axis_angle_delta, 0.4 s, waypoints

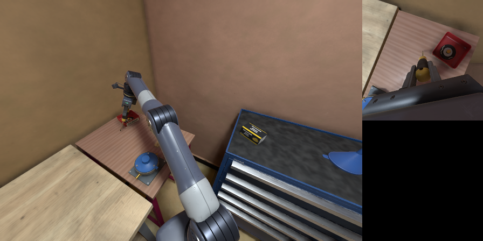R 727 190 162, 13 41 -90, 97 -25 2, 31. Base. Camera 21 121 612, 71 -30 -64, -39 -92 0

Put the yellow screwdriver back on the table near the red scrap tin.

position: -0.3 -1.1 -0.9; rotation: -0.96 -0.20 -0.20 2.6; gripper: 2.9
base: 0.0 0.0 0.0
